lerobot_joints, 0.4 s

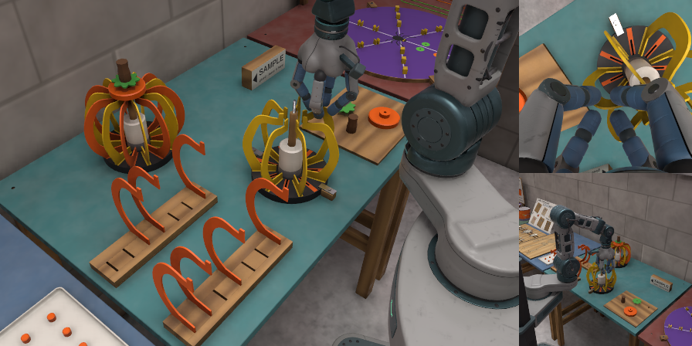R joints 57 -26 -9 131 1 57 -28, 372 -272 169, 0 -1 -100, 100 -6 0, 22, tips 0 -21 157, 21 0 157, 0 21 157, -21 0 157. Torso joints 579. Base. Camera 249 542 748, 22 -70 -69, -95 -30 1
{"j1.pos": 56.7, "j2.pos": -26.2, "j3.pos": -8.7, "j4.pos": 131.5, "j5.pos": 0.8, "j6.pos": 56.8, "j7.pos": -28.0, "grip.pos": 14, "thumb_x.pos": 0.0, "thumb_y.pos": -20.5, "thumb_z.pos": 157.3, "index_x.pos": 20.8, "index_y.pos": 0.0, "index_z.pos": 156.9, "middle_x.pos": 0.0, "middle_y.pos": 20.9, "middle_z.pos": 157.3, "ring_x.pos": -20.9, "ring_y.pos": 0.0, "ring_z.pos": 157.3, "t1.pos": 579.3, "forward.pos": 0.0, "left.pos": 0.0, "turn_left.pos": 0.0}

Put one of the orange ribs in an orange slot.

{"j1.pos": 50.1, "j2.pos": -25.1, "j3.pos": -16.8, "j4.pos": 127.7, "j5.pos": 1.0, "j6.pos": 69.2, "j7.pos": -11.7, "grip.pos": 14, "thumb_x.pos": 0.0, "thumb_y.pos": -21.0, "thumb_z.pos": 157.3, "index_x.pos": 20.6, "index_y.pos": 0.0, "index_z.pos": 156.9, "middle_x.pos": 0.0, "middle_y.pos": 21.0, "middle_z.pos": 157.4, "ring_x.pos": -20.7, "ring_y.pos": 0.0, "ring_z.pos": 157.3, "t1.pos": 579.2, "forward.pos": 0.1, "left.pos": 0.0, "turn_left.pos": 0.0}
